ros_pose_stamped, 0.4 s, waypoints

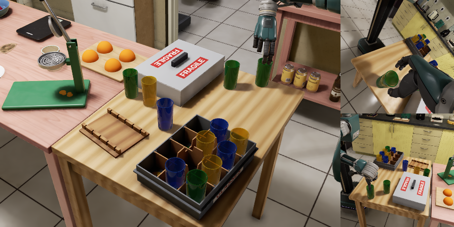R 425 -486 126, 0 1 -100, -35 94 1, 66, tips 15 6 124, 24 87 125, 6 87 125, -10 40 66, -22 39 60. Camera 130 726 832, 39 -67 -63, -87 -50 0
pose: {position: {x: 0.4246, y: -0.4856, z: 0.1264}, orientation: {x: -0.175, y: 0.984, z: 0.005, w: 0.001}}
gripper: {position: 0.0658}
thumb: {thumb_x: 0.0152, thumb_y: 0.0062, thumb_z: 0.1243}
index: {index_x: 0.0238, index_y: 0.0868, index_z: 0.1251}
middle: {middle_x: 0.0062, middle_y: 0.0872, middle_z: 0.1252}
ring: {ring_x: -0.0101, ring_y: 0.0402, ring_z: 0.0658}
little: {little_x: -0.0216, little_y: 0.0394, little_z: 0.0595}

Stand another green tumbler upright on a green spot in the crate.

pose: {position: {x: 0.4253, y: -0.4858, z: 0.0945}, orientation: {x: -0.175, y: 0.985, z: -0.005, w: 0.000}}
gripper: {position: 0.0655}
thumb: {thumb_x: 0.0153, thumb_y: 0.0066, thumb_z: 0.1243}
index: {index_x: 0.0238, index_y: 0.0867, index_z: 0.1251}
middle: {middle_x: 0.0061, middle_y: 0.0868, middle_z: 0.1252}
ring: {ring_x: -0.0101, ring_y: 0.0403, ring_z: 0.0659}
little: {little_x: -0.0211, little_y: 0.0395, little_z: 0.0586}
